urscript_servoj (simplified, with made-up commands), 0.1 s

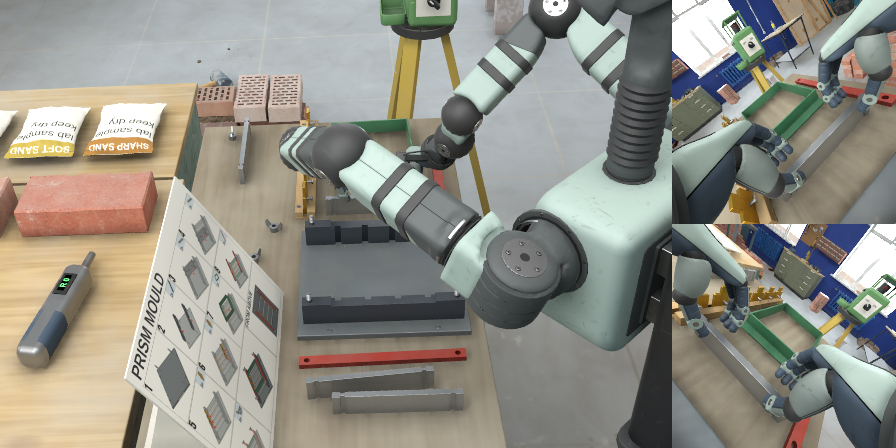R joints 124 2 44 108 55 17 49, 531 -67 57, 16 23 -96, 84 -55 0, 25, tips 13 21 104, 18 58 105, 4 58 105, -10 59 102. L joints 109 7 27 62 -14 -35 -37, 607 19 56, -23 -19 -95, -63 78 0, 25, tips 13 -20 104, 17 -58 105, 3 -58 105, -10 -59 102. Torso joints 721. Base. Camera -418 914 1065, 60 -50 -63, -67 -74 -5
right: servoj([2.1592, 0.0361, 0.7692, 1.8874, 0.9647, 0.2942, 0.8618])
right: rq_move(176)
right: set_thumb([0.013, 0.021, 0.104])
right: set_index([0.018, 0.058, 0.105])
right: set_middle([0.004, 0.058, 0.105])
right: set_ring([-0.010, 0.059, 0.102])
left: servoj([1.9007, 0.1307, 0.4649, 1.0857, -0.2375, -0.6137, -0.6465])
left: rq_move(176)
left: set_thumb([0.013, -0.020, 0.104])
left: set_index([0.017, -0.058, 0.105])
left: set_middle([0.003, -0.058, 0.105])
left: set_ring([-0.010, -0.059, 0.102])
set_torso([0.721])
set_base([0.000, 0.000, 0.0000])

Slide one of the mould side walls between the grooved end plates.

right: servoj([2.1029, 0.0167, 0.7411, 1.8662, 0.9458, 0.3399, 0.8701])
right: rq_move(175)
right: set_thumb([0.013, 0.020, 0.104])
right: set_middle([0.004, 0.059, 0.105])
left: servoj([1.8469, 0.1208, 0.4592, 1.0536, -0.2483, -0.5944, -0.6619])
left: set_index([0.018, -0.058, 0.106])
left: set_ring([-0.011, -0.058, 0.102])
